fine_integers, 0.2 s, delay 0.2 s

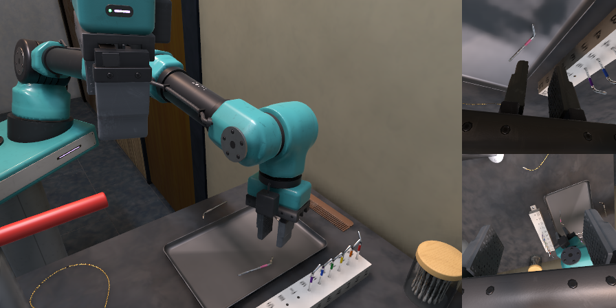R 753 -216 399, -9 -10 -99, -79 62 1, 94. L 852 -5 90, 5 -18 -98, 99 -12 8, 26. Camera 992 -433 530, -40 75 -53, 88 47 0
75302,-21597,39946,13207,-27106,828,9360,85223,-455,9000,22261,19645,-1152,2643

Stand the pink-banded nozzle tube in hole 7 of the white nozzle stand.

75275,-21578,39978,13215,-27108,830,9360,84394,-838,7017,28681,14083,2369,2642
